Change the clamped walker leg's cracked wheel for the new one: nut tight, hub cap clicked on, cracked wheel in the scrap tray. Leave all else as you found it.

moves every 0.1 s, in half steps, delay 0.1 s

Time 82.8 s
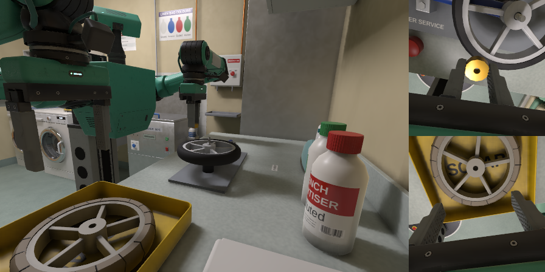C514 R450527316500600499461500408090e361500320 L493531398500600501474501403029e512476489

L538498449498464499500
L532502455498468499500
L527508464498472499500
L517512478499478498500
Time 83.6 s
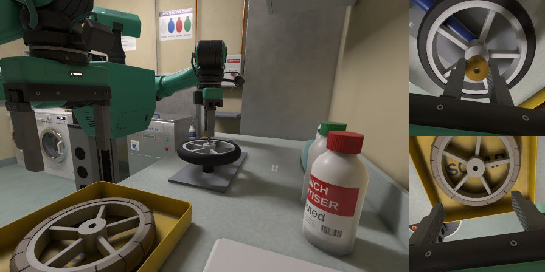C514 R450527316500600499461500408090e361500320 L503534385500600500523500403029e507479479

L498498501500396500500
L498496501498396499500
L499496504498394499500
L501496504500394500500
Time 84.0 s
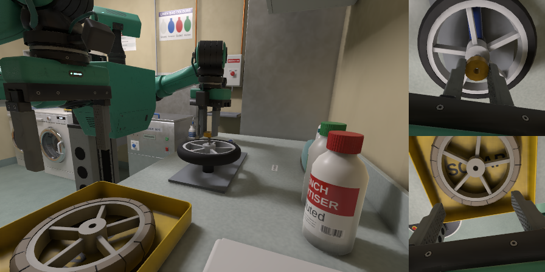C514 R450527316500600499461500408090e361500320 L503534385500600500590500456029e506475479

L499498504500394500500e489482495
L497498503498394499500
L497496503498394499500
L499498504499394502500
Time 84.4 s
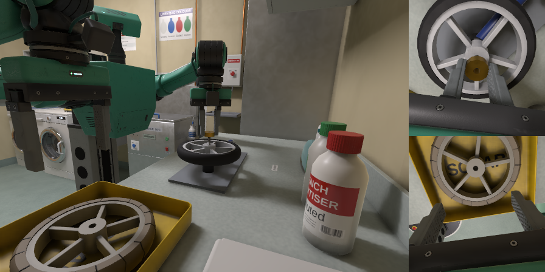C514 R450527316500600499461500408090e361500320 L503534385500600500594500533029e504471479

L499498502499394502500
L499498502500394500500
L499498504500402500500
L499496504500440500500
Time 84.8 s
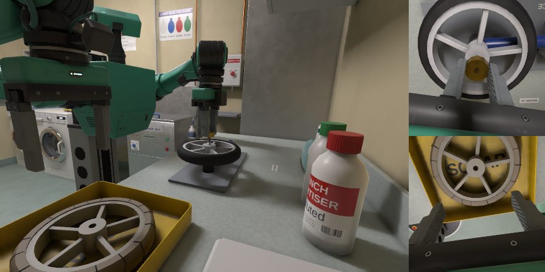C514 R450527316500600499461500408090e361500320 L503534385500600500550500586029e503469479

L499498504500478500500
hold
hold
hold
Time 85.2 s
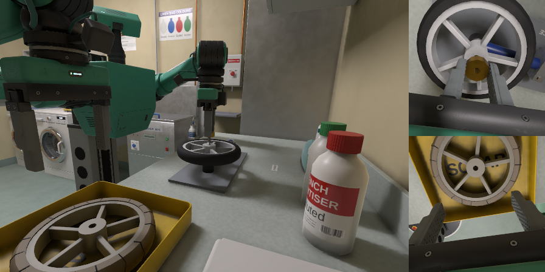C514 R450527316500600499461500408090e361500320 L503534385500600500525500597029e502467478

hold
L498500501
L499502502
L499504504
L499504504
L499504504
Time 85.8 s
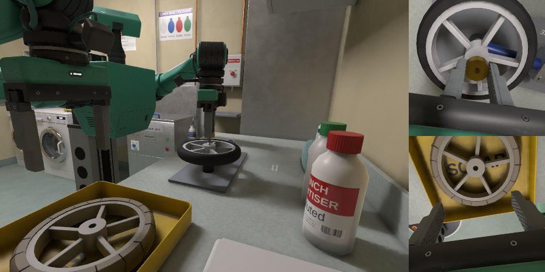C514 R450527316500600499461500408090e361500320 L503535385500600500525500597029e502468478

L499506504
L498506501
L498506501
L499506504
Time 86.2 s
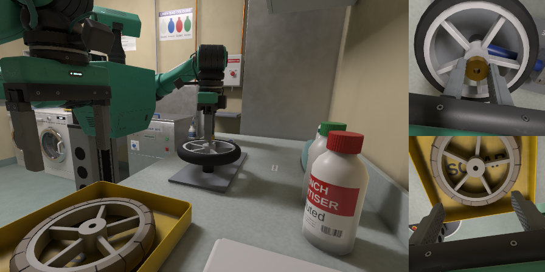C514 R450527316500600499461500408090e361500320 L503537385500600500525500597029e503469478

L499506504
L499506504
L497506503
L499506504
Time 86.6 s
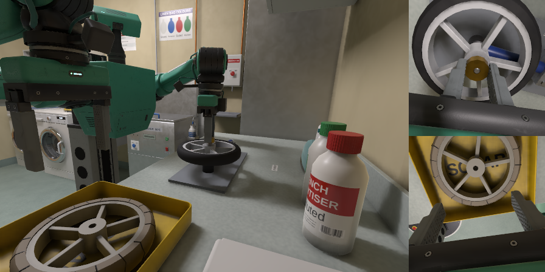C514 R450527316500600499461500408090e361500320 L503539385500600500525500597029e503470478

L499506504
L499510502
L499498502
hold
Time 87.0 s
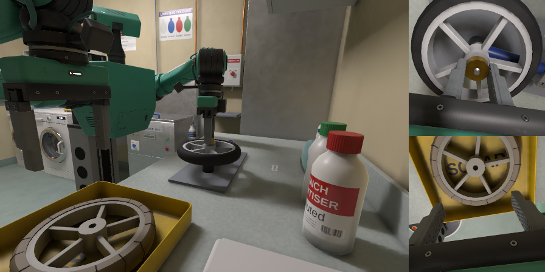C514 R450527316501600499461500408090e361500320 L503539385500600500525500597029e503470478

hold
hold
hold
hold
L499498504498546499500
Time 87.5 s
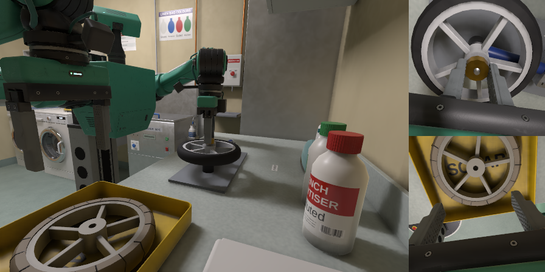C514 R450527316500600499461500408090e361500320 L503539385500600500525500597029e503470478

L499500504498590499500
L499500504500606500500
L499502502500608500500
L499502502500606500500
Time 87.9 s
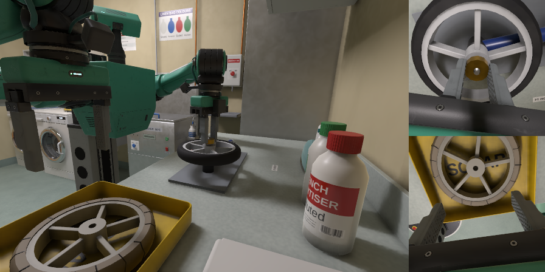C514 R450527316500600499461500408090e361500320 L503539385500600500578500563029e505473478

L499502502501604498500
L499502502501602498500
L499502504500600500500
L499502504500600500500
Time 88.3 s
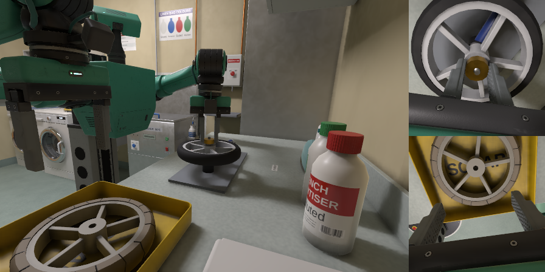C514 R450527316500600499461500408090e361500320 L503539385500600500598500481029e507478479

L499502502501602498500e499512496
L499502502501602498500
L499502502501600498500
L499502502501600498500
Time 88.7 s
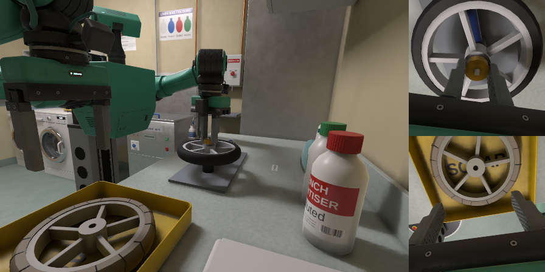C514 R450527316500600499461500408090e361500320 L503539385500600500566500425029e507480479

L499502502501602498500
L499502502500602500500
L499502502500600500500
L499502502501600498500
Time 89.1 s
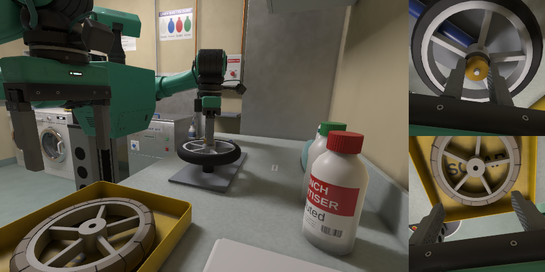C514 R450527316500600499461500408090e361500320 L503540385500600500487500401029e508483479

L499502502501600498500
L499502502500602500500
L499500502500602500500
L499500502501600498500
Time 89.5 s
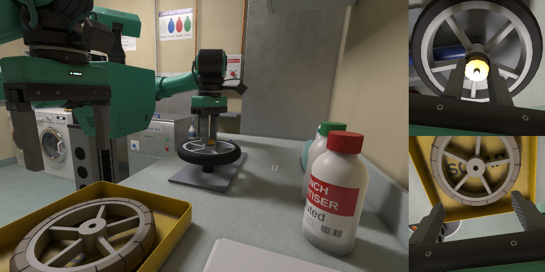C514 R450527316500600499461500408090e361500320 L503540385500600500422500438029e509486479

L499500502501594498500e497504495
L499500502501560498500
hold
hold
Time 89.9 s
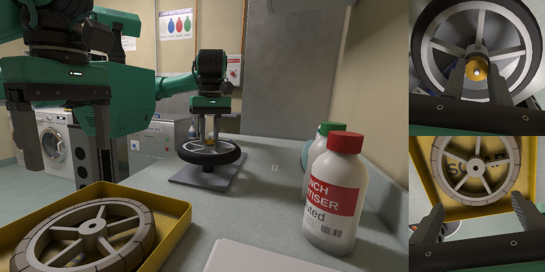C514 R450527316500600499461500408090e361500320 L503540385500600500402500478029e509486479

hold
L499502502501498498512
L499502502501490498500
L499500502500454500500
L497496503498416499500
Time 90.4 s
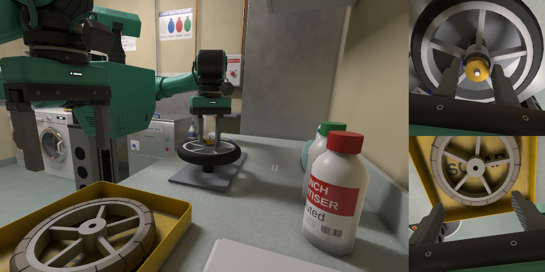C514 R450527316500600499461500408090e361500320 L503540385500600500404500471041e509486479

L497496503498400499500
L499498504500398500500
L499498504500396500500
L499498504500396500500
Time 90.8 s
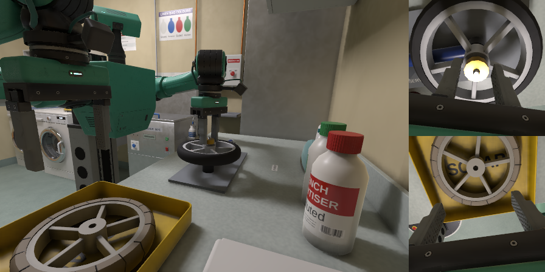C514 R450527316500600499461500408090e361500320 L503540385500600500449500414041e508484479

L499498504498396501500
L499498502498398501500
L499496502500398500500
L497496503500396500500
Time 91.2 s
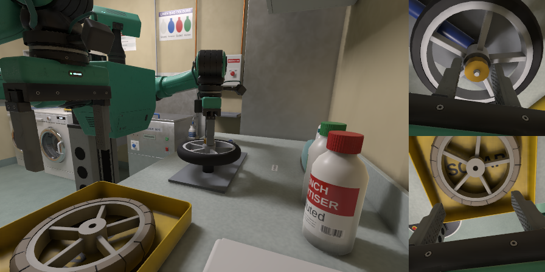C514 R450527316500600499461500408090e361500320 L503540385500600500515500401041e508483479

L497498503498396499500e493482496
L499498504498398499500
L499496502500398500500
L499498504499396502500
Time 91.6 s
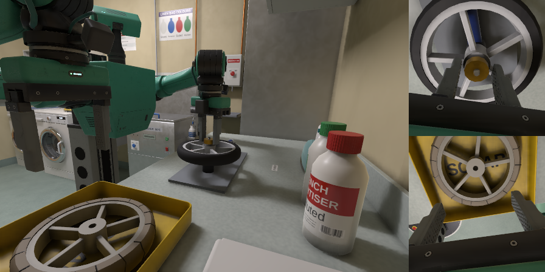C514 R450527316500600499461500408090e361500320 L503540385501600500585500448041e507478478

L499498504498396501500
L499498504498398499500
L499498502500398500500
L498498501500396500500
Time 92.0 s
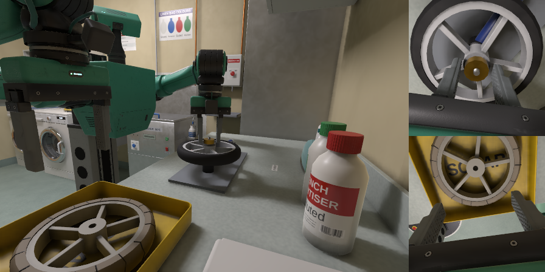C514 R450527316500600499461500408090e361500320 L503540385500600500599500514041e506476479

L499498504500396500500
L499496504498398499500
L499496504498398499500
L499498504500396500500
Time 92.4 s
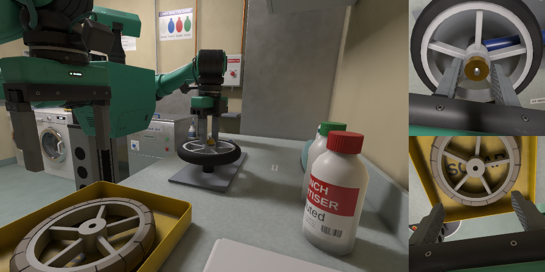C514 R450527316500600499461500408090e361500320 L503540385500600500553500585041e504471478

L499498502500396500500
L498498501499398502500
L497498503498398501500e486480492
L499496504498396499500
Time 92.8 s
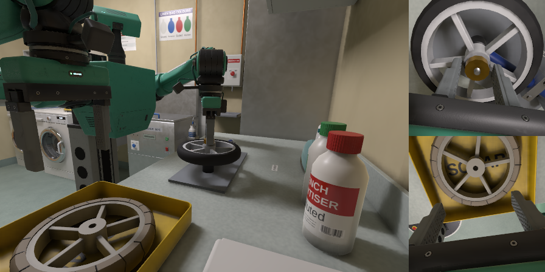C514 R450527316500600499461500408090e361500320 L503540385500600500478500598041e502467478

L499496504500396500500
L499498504500404500500
L499498502500438500500
L499498502500476500460
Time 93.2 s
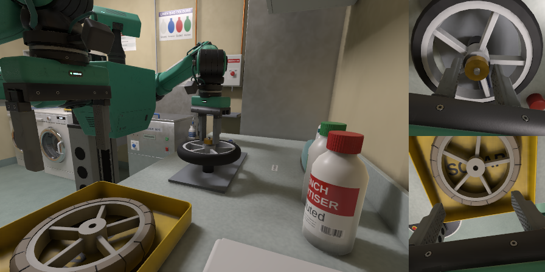C514 R450527316500600499461500408090e361500320 L503540385500600500423500563041e499463477

L499498504500494500500
L499498504500504500500
L499498502500540500500
L499498502500582500500
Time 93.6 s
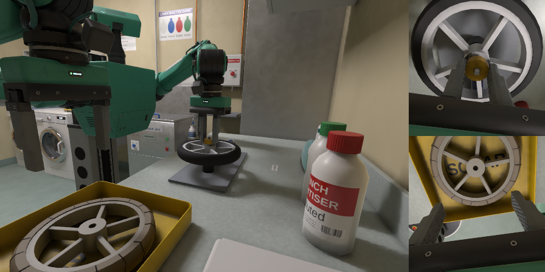C514 R450527316500600499461500408090e361500320 L503539385500600500417500555029e499463477

L499498502500602500500
L499498502500604500500
L499498502500604500500
L499498504501604498500
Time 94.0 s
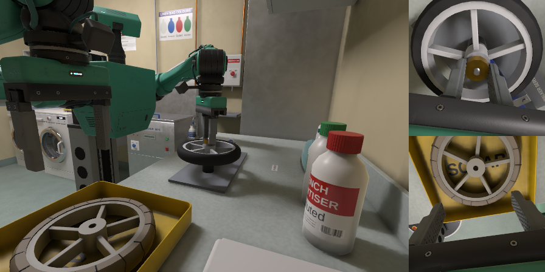C514 R450527316500600499461500408090e361500320 L503540385500600500471500596029e502467478

L499498504501604498500
L499498504500604500500
L499498502500604500500
L499498502501604498500e502516494
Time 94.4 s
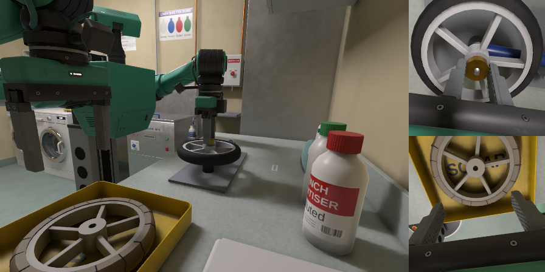C514 R450527316500600499461500408090e361500320 L503540385500600500555500583029e505473479

L499498502501604498500
L499498504501606498500
L499498504501604498500
L499498504501604498500
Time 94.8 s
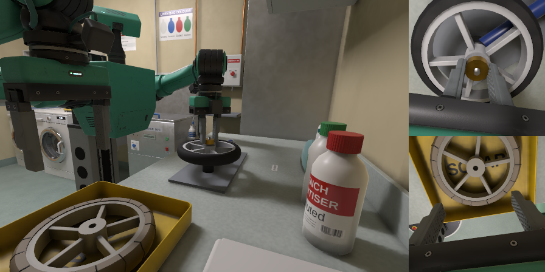C514 R450527316500600499461500408090e361500320 L503540385500600500596500529029e506476479

L499498502501604498500
L499498502501604498500
L499498502501604498500
L499498502501604498500
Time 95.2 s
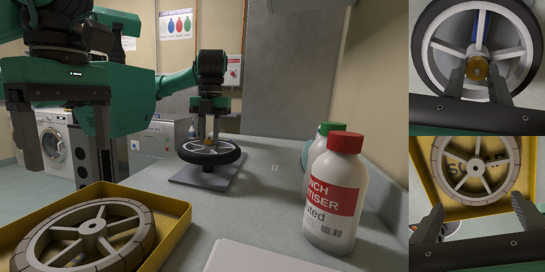C514 R450527316500600499461500408090e361500320 L503540385499600500588500453029e507479479

L499498502501604498500
L499498502501604498500
L499498502499604498500e499506496
L499498502499606498500
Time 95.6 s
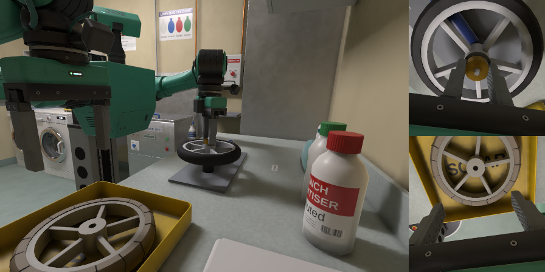C514 R450527316500600499461500408090e361500320 L503540385500600500520500402029e508483479

L499498502501606498500
L499498502501604498500
L499498502500604500500
L499498502501604498500
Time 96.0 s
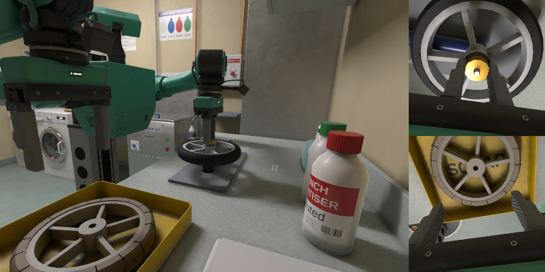C514 R450527316500600499461500408090e361500320 L503540385500600500453500412029e508484479

L499498502501604498500
L499498502500596500500
L499498502500560500500
L499498502501522498500
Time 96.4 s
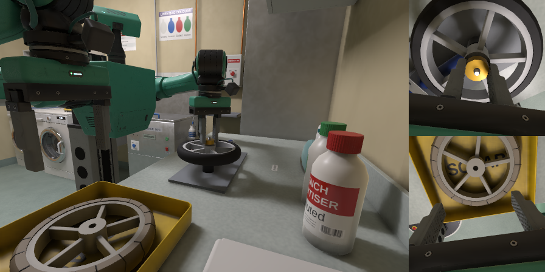C514 R450527316500600499461500408090e361500320 L503540385500600500404500474029e509487479

hold
hold
L499498502498498499512
L499498502498488499500
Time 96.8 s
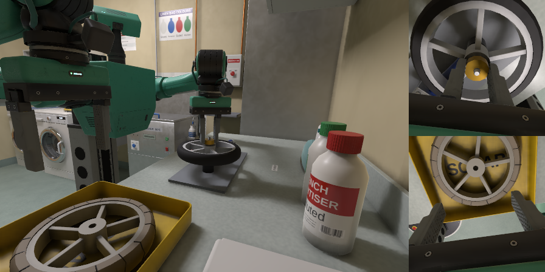C514 R450527316500600499461500408090e361500320 L503540385500600500402500478029e509487479

L499498502501452498500
L497498503500416500500
L497498503500400500500
L499498504500398500500
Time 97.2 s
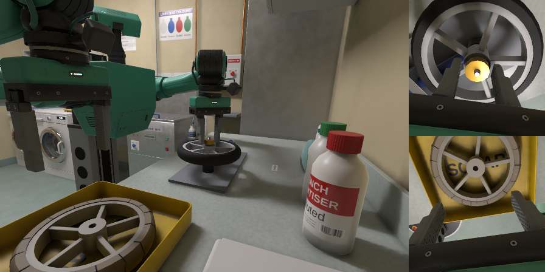C514 R450527316500600499461500408090e361500320 L503540385500600500421500439041e509486479

L498496501498398499500
L498496501498396499500e494486498
L499498504499396502500
L499498504499398502500
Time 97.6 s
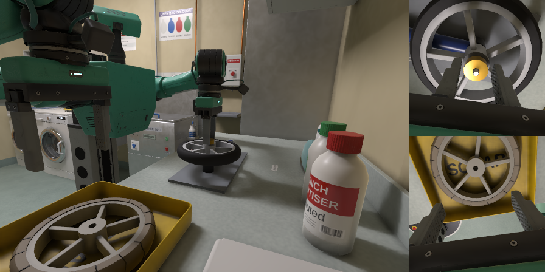C514 R450527316500600499461500408090e361500320 L503540385501600500477500403041e508483479

L499498504498398499500
L499498504498398499500
L499498504500396500500
L499498502500396500500
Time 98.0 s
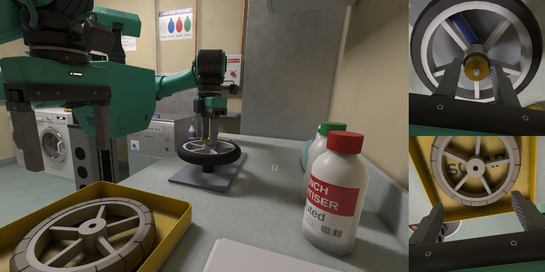C514 R450527316500600499461500408090e361500320 L503540385500600500551500414041e508481479

L498498501498398499500
L497498503498398499500
L499498504499396502500
L499498504499396502500e491484495
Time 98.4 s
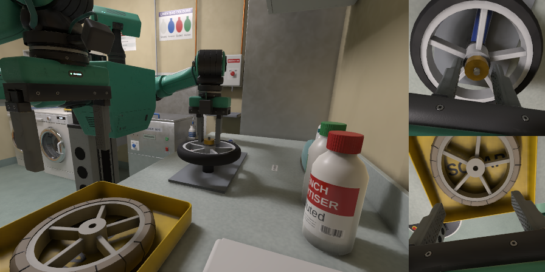C514 R450527316500600499461500408090e361500320 L503540385500600500599500484041e507478479

L499498502498396499500
L499496504498398499500
L497498503500398500500
L499498504500396500500
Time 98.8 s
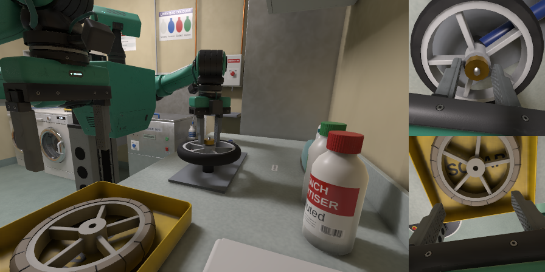C514 R450527316500600499461500408090e361500320 L503540385500600500581500558041e505474479

L499498502500396500500
L499498504500398500500
L499498504498398499500
L499498504498398499500
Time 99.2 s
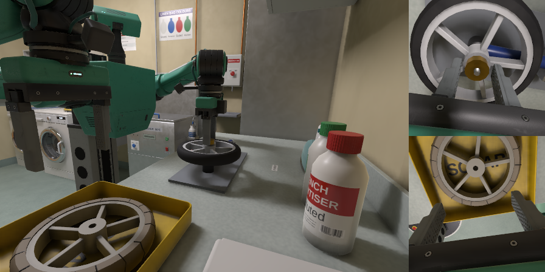C514 R450527316500600499461500408090e361500320 L503540385500600500526500596041e504471478

L499498502500396500500
L499496502499396502500
L497498503498398501500
L499498504500404500500
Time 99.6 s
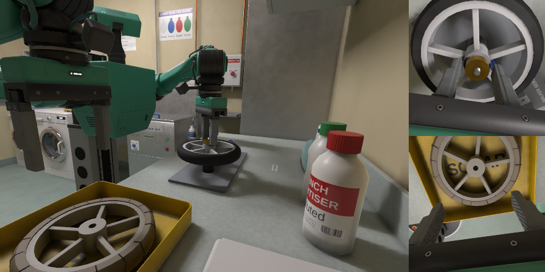C514 R450527316500600499461500408090e361500320 L503540385500600500451500587041e501467478

L499498504500438500500
L498498501500476500460
L499498504500492500500
L499496504500502500500
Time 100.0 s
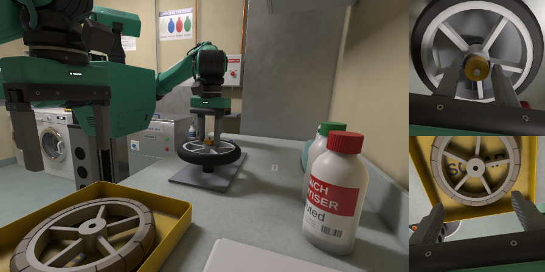C514 R450527316500600499461500408090e361500320 L503540385500600500416500555030e499464477

L499496502500542500500
L499498502500584500500
L499498502500602500500
L499496502500604500500e507520498
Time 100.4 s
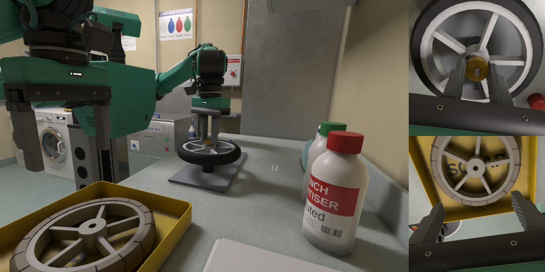C514 R450527316500600499461500408090e361500320 L503540385500600500444500583029e502467477

L499496502500604500500
L499496502501604498500
L499496504501604498500
L499496504500604500500
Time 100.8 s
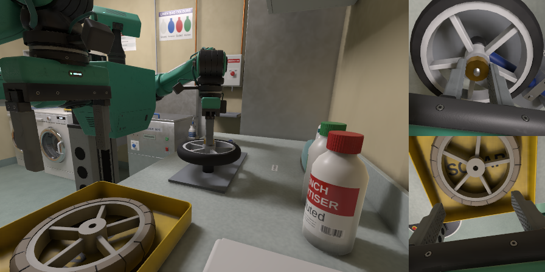C514 R450527316500600499461500408090e361500320 L503540385500600500509500600029e503470478

L499496502500604500500
L499496502501604498500
L499496502501604498500
L499496502500604500500
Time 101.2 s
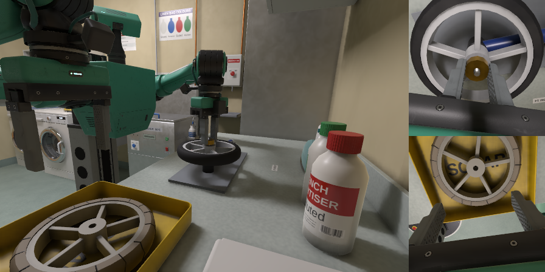C514 R450527316500600499461500408090e361500320 L503540385500600500583500556029e506476479

L499496502501604498500
L499496502501604498500
L499496502500604500500
L499496502501606498500e499510496
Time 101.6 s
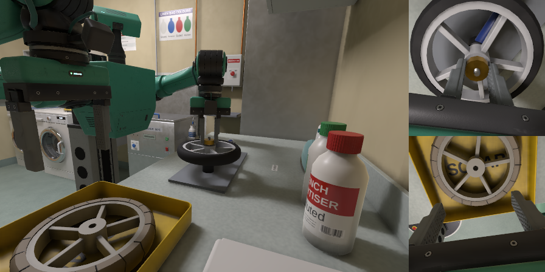C514 R450527316500600499461500408090e361500320 L503540385500600500598500481029e507479479

L499496502501606498500
L499496502500604500500
L499496502500604500500
L499496502501604498500
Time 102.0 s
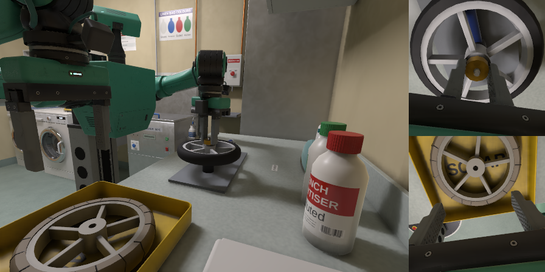C514 R450527316500600499461500408090e361500320 L503540385500600500556500417029e508482479

L499496502501604498500
L499496502501604498500
L499496502501604498500
L499496502501604498500
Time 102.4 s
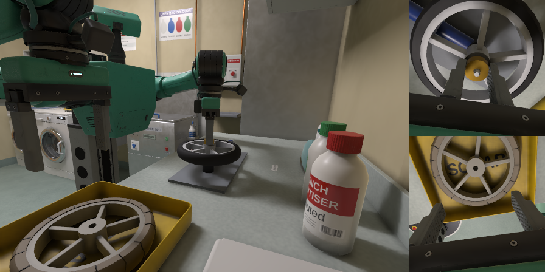C514 R450527316500600499461500408090e361500320 L503540385500600500481500402029e508485479

L499496502501604498500
L499496502501604498500
L499496502501604498500
L499496502501598498500
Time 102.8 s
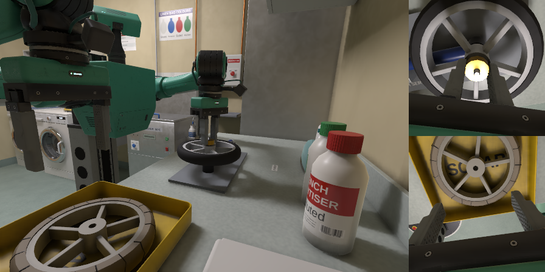C514 R450527316500600499461500408090e361500320 L503540385499600500417500444029e509487479

L499496502499562498500
hold
hold
hold
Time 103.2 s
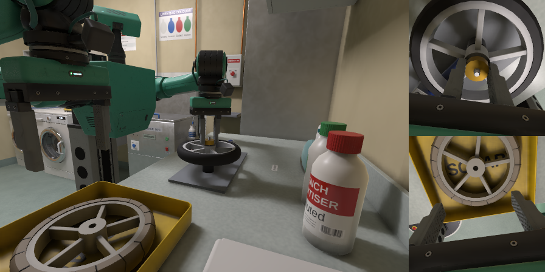C514 R450527316500600499461500408090e361500320 L503540385499600500403499478029e509488479

L499496502501498498512
L499496502501490498500
L499496502499454498500e495488496
L497498503498416499500
